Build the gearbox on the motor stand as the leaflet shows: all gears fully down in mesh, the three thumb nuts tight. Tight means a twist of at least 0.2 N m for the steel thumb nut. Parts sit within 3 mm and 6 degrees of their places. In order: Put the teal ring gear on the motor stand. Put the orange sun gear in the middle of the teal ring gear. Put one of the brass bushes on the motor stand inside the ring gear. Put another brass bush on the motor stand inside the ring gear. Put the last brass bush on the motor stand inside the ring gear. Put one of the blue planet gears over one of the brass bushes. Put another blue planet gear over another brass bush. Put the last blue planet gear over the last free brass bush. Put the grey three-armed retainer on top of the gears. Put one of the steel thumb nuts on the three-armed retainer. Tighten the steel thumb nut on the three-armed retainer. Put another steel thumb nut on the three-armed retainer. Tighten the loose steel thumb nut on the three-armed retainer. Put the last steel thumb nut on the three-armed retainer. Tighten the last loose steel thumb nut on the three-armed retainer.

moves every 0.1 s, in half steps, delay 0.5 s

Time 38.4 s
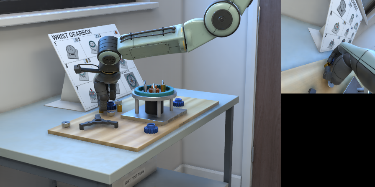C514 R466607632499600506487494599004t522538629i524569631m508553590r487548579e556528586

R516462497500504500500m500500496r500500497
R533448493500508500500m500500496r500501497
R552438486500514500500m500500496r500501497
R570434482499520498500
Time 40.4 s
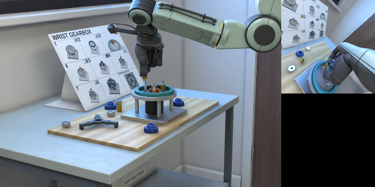C514 R503576623501600506522494597003t523539628i525568631m508554575r486552567e584538581

R502510499
R500516500
R500522500
R500526500
R500526500501500502500
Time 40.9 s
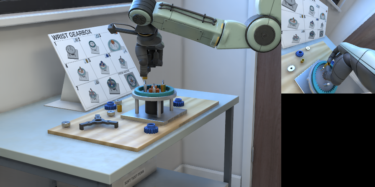C514 R503577623501600506522494597003t523539628i525568631m508554575r486552567e584538581

R502526499
R502524499
R500518500
R500510500
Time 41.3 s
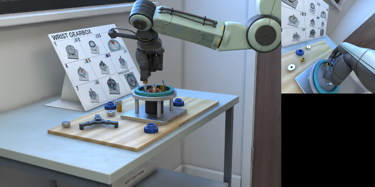C514 R503582623501600506522494597003t523539628i525568631m508554575r486552567e585538581

R500504500
hold
hold
Rt500504499i500496497
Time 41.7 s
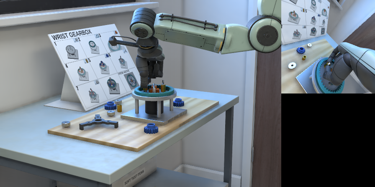C514 R503587623501600506522494597003t523539628i525568631m508554575r486552567e586538581

Rt500501500i500498499
Rt500499500i500501500
R500498500
Rt500499499i500501500
Ri500501500
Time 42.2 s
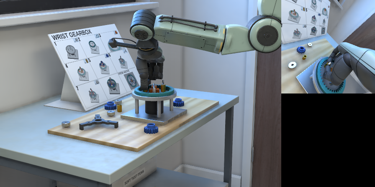C514 R503587623501600506522494597003t523539628i525568631m508554575r486552567e586538581

Rt500497500i500503500
Rt500495501i499507500m500499504r500498503
Rt500497501m500499507r501497507
R500498500m500500507r501497508
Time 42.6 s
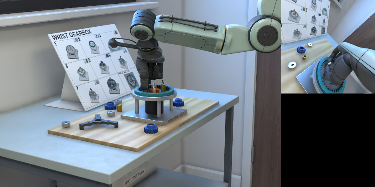C514 R503587623501600506522494597005t523537628i524570631m508554575r486552567e586538581

R500484500t500502500m500500507r501498507
R498468501500498500500t500503500m500500507r500500505
R486464507500484500500r500500504
R471468514500466500500m500500504
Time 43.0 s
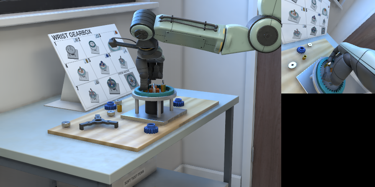C514 R503587623500600506522494597011t523533628i524575631m508553577r486551569e586538581

R462478517499446498500
R458488519500432500500
R460494520501428502500
R462496519501430502500
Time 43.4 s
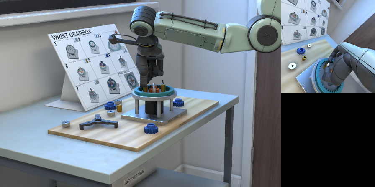C514 R503582623500600506520494598011t522535629i523577631m508552587r487548578e586538581

R463500517501434502500
R465502516501438502500
R469506515499442503500
R471510514499444503500
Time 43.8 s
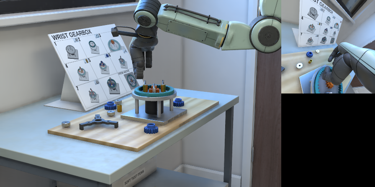C514 R494578627499600505477494597010t523536629i523577631m508552590r487548580e590539582

R475516513501448504500
R481520511501450504500
R486526507499450503500
R489528506498450501500
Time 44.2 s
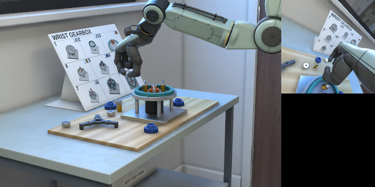C514 R486578631497600504434495575010t523536629i523577631m508552590r487548580e592539583

R493530505498452501500
R495530504499452503500
R499532503500450500500
R499532503500448500500
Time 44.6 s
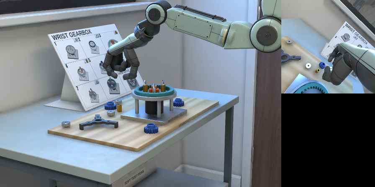C514 R481582633495600503410494543010t523536629i523577631m508552590r487548580e590539586

R500536500498450501500
R500536500498454501500
R500528500500468500500
R500518500500484500500
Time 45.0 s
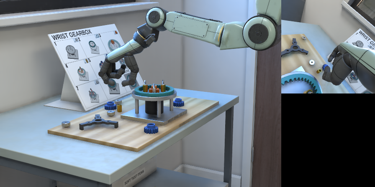C514 R479589634494600500400494507010t523536629i523577631m508552590r487548580e585538592

R502510499
R500502500500498500500
R500500500
hold
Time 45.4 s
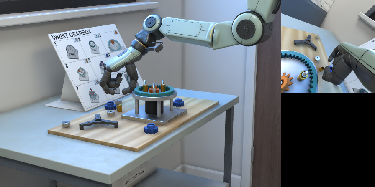C514 R479596634494600498404494471010t523536629i523577631m508552590r487548580e579535598

hold
hold
R500506500t500498500i500502500
R498514501t500495500i500504500
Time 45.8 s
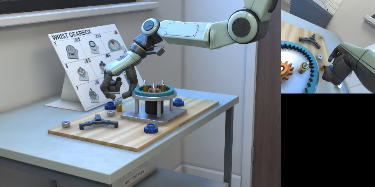C514 R479598634494600498406494467010t523536629i523577631m508552590r487548580e578535599

R499522503
R501526502
R500528500
R500524500
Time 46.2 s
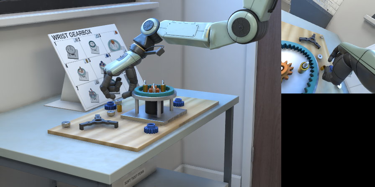C514 R479599634494600498406494467010t522536629i523578631m508552590r487548580e578535599

R500516500
R500508500
R500502500
hold
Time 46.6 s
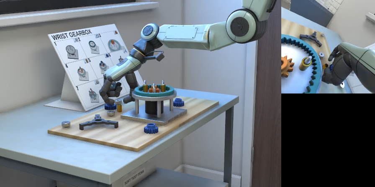C514 R479604634494600498406494467017t522531629i523581631m508553590r487548580e577534600

hold
Rt500503500i500496500
Rt500505500i500495500
Ri500495500
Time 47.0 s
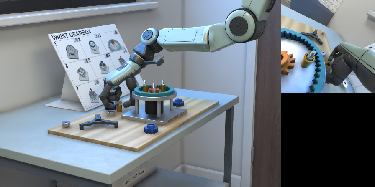C514 R479607634494600498406494467017t522531629i523581631m508553590r487548580e577534600

Ri501495500
Rt500502500i501495500
Ri501495500
Rt499502500i500495500
Rt499503500i500495500
R500502500t500504500i500497500
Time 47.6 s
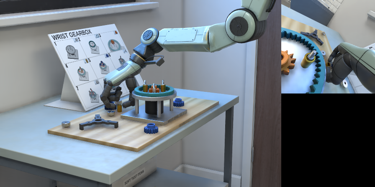C514 R479607634494600498406494467010t523535629i523576631m508553590r487548580e577534600

Rt501500499i501498498m500500499
Rt501502498i501496497m500500497r500500497
Rt501504497i501495496m500499496r500500496
R500498500i500495498m500500496
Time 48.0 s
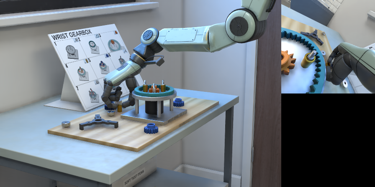C514 R479607634494600498406494467005t522538629i524570631m508553590r487548580e577534600

R500488500t501506498i501495498m500500496r500500496
R500472500t500506498m500500496
R500448500i501494498m500500496r500500497
R501426497500502500500m500500496r500501497
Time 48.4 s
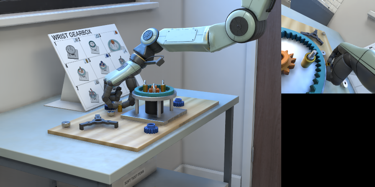C514 R479607634494600498406494467004t522538628i525569630m508553588r487548578e577534600

R508406493500504500500
R518398485t501506498m500500496r500501497
R543416464499504498500
R566442446m500501497r500501497
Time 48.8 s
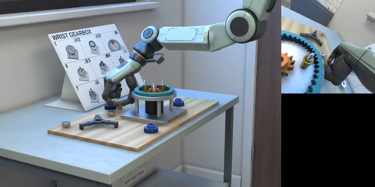C514 R479602634494600498406494467003t522539628i525568630m508552583r487548573e578535599

R582464431497504499500
R587478428497504499500
R579490435r499501499
R565498448499502498500
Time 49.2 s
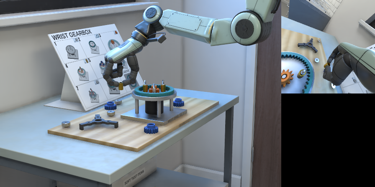C514 R482582632493600499405493469003t522539628i524568631m508553578r487550570e584537594

R541508467
R521512482
R507510491
R503504497
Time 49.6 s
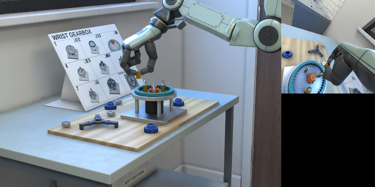C514 R500575617494600499404493472003t522539628i524568631m508553576r487550568e601540582

hold
hold
hold
R498502501
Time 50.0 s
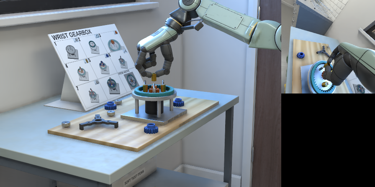C514 R508576611494600499404494473003t522539628i524568631m508553576r486551567e608540577

R498504501498502501500
R498506501
R500510500
R500516500
R500522500
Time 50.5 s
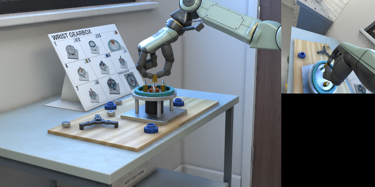C514 R508576611494600499404494473003t522539628i524568631m508553576r486551567e608540577

R499526498
R499528498
R500526500
R502524499
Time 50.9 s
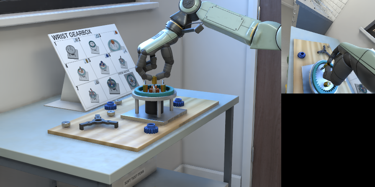C514 R508579611494600498404494474003t522539628i524568631m508553576r486551567e608540577

R500518500
R500512500
hold
hold
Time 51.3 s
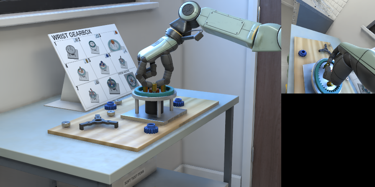C514 R508585610494600498404494474003t522539628i524568631m508553576r486551567e609540576

Rt501504499i501496498
Rt500501499i500498499
Rt500499500i500501500
hold
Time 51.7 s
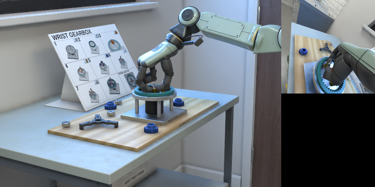C514 R508587611494600498404494474003t522539628i524568631m508553576r486551567e609540576

Rt500499500i500501500
R500498500t500499500i500501500
Rt500497500i499503500
R500500500t500494501i499507499m500499504r500499504
Rt500496500m500499508r500499506
R500496500t501500500m500498509r500499507
R500482500t500499500i499504500m500500507r501499507
R499466498t500495500i499506500m499501506r501499506
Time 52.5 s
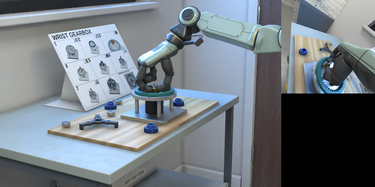C514 R508587610494600498404494474007t522536628i524571631m508553576r486551567e609540576

R499464484t500491500i499509500r501499504
R496472463502500499500t499490504i499510501r500499502
R494502434t498492506i499509503m500500501
R492532410501500497500t499496503i499506503r500500501
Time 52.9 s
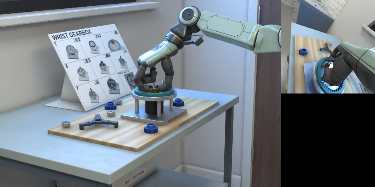C514 R508586610494600498404494474013t522533629i523578630m508552585r486550575e609540576

R493550401501500496500t500499500
R492554403
R493554424500498500500
R497554448500498500500
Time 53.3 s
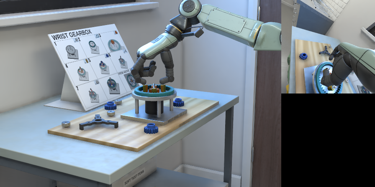C514 R507581602494600499404494474030t521522632i522589632m507553589r487548579e612540575

R498542471
R500528487
R501514497
hold
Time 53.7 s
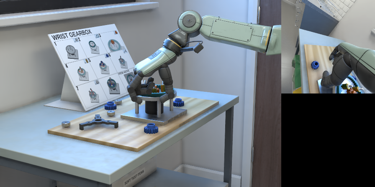C514 R505592583497600500404497474033t521521632i521592633m508553589r487549580e618539576

hold
hold
hold
R497508499
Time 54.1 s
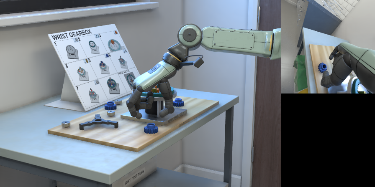C514 R505599579497600500404497473033t521521632i521592633m508553589r487549580e619539576

R499514498499500498500
R499522498
R500528500
R500528500
R500522500
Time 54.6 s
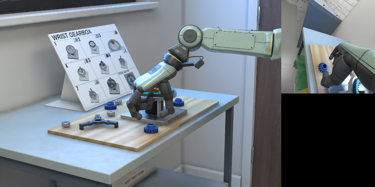C514 R505599579497600500404497473033t521521632i521592633m508553589r487549580e619539576

R502516499
R500508500
R500504500
hold
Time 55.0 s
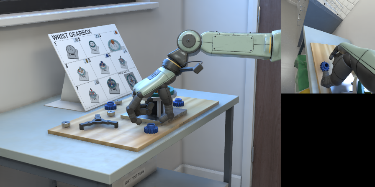C514 R505604578498600500404498473033t521521632i521592633m508553589r487549580e618539576

hold
hold
Rt501504497i501496497
Rt501506497i501495497
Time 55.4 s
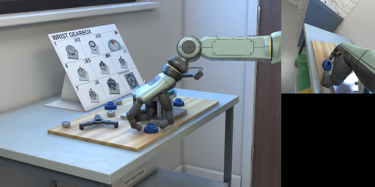C514 R505607578498600500404498473033t521521632i521592633m508553589r487549580e618540576

Rt501505497i501495498
Ri500496500
Ri500495500
Ri500495500
Rt500503500i501495500
Rt500504500i501495500
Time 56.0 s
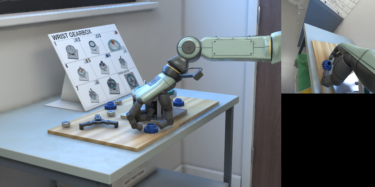C514 R505607578498600500404498473026t522525630i522588631m508553589r487549580e618540576

Rt500501500i500499500
Rt500502499i500497498m500500499r500500499
Rt500503499i500496498m500500496r500500496
R500502500i501496498
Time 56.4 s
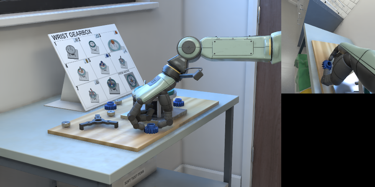C514 R505607578498600500404498473022t522526629i523582631m508553589r487549580e618540576

R500500500t500504499i501494498m500500496r500500496
R500492500i501493498m500500496r500500497
R500480500t500505498r500500497
R500458500i501492497m500500496r500500497
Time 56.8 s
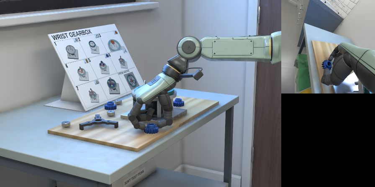C514 R505607578498600500404498473020t522528629i523582631m508553588r487549578e618540576

R501436504498498501500m500500496r500501497
R502416518498494501500
R502408537500490500500m501500497r500501497
R505418564500490500500m501501497
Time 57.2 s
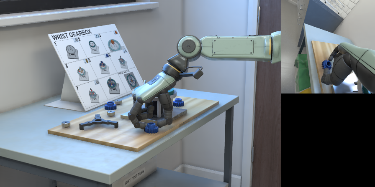C514 R505605578498600500404498473020t523528629i523582631m508553583r487549574e618539576

R509432586499490498500
R509444594499490498500m500501498r499501498
R509454592501490497500
R507474580501492497500
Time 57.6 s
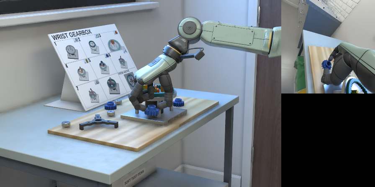C514 R505588582497600499405497469020t523529629i523582631m508553579r487550570e617540576

R505494564501494497500
R503508539
R501514516
R499510504
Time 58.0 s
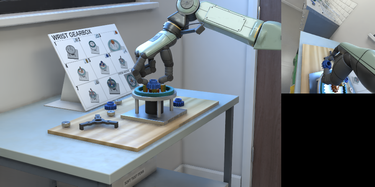C514 R508575601497600498407496462020t523529629i523582631m509554576r486551568e608540577

R500504500
hold
hold
R500500500500498500500
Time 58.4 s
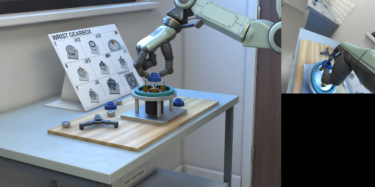C514 R508576611498600498408497460020t523529629i523582631m508554576r486551567e603540580

hold
hold
R498502501498494501500
R496502501497488503500
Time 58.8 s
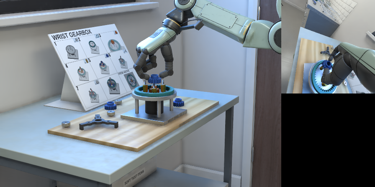C514 R508577611498600499408498460020t523529629i523582631m508554576r486551567e604540580

R496506501499490503500
R497510499498494501500
R499516498
R502520499
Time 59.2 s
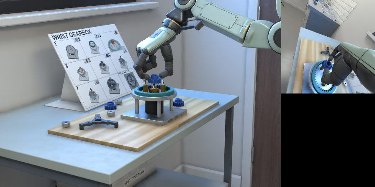C514 R508577611498600498410497457020t523529629i523582631m508554576r486551567e603540580

R502524499
R500526500
R500526500
R500524500
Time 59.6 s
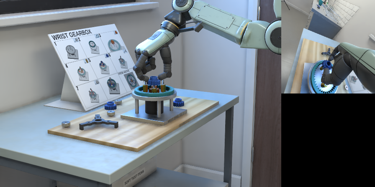C514 R508579611497600497412496453020t523529629i523582631m508554576r486551567e602540581

R500516500
R500510500
hold
R500504500
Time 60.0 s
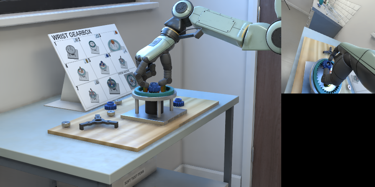C514 R508585611497600497412496453020t523529629i523582631m508554576r486551567e602540581

hold
hold
Rt499503499i500496499
Rt500501500i500499500
